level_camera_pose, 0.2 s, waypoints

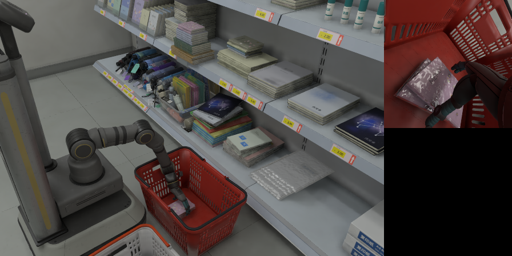R -58 1340 1261, -5 100 -5, 60 -1 -80, 81, tips 13 -25 94, 18 101 96, 4 103 97. Base. Camera 1378, 0 56 83, 100 0 0
R485835565495600495560499420081t500500500i500500500m500500500 B500500500

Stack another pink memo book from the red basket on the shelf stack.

R485834566495600495560499420081t500507505i500497503m500496503
